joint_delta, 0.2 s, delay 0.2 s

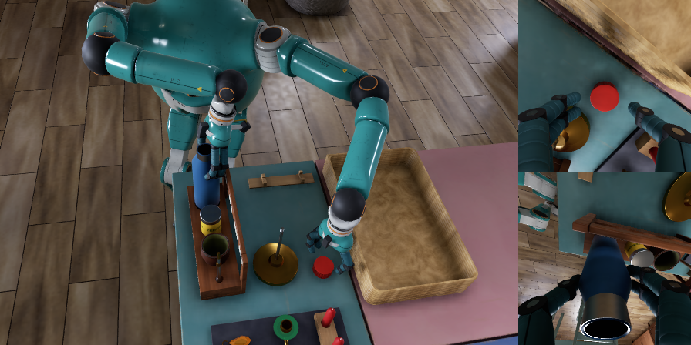R joints 143 17 -83 74 104 -100 51, 457 118 211, 15 -22 -96, 82 57 0, 59, tips 0 -39 145, 12 38 146, -12 39 147. L joints 113 83 -95 73 -74 76 61, 582 453 64, 1 -1 -100, 65 76 0, 66, tips 0 42 145, 12 -41 147, -12 -41 147. Torso joints 353. Base. Camera 1151 300 1069, -63 -4 -78, -15 99 6

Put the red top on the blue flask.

R491498497506493508506485t500525494i500480496m500479496 L489496499500499488501501t500501500i500500500m500499500 B500500500
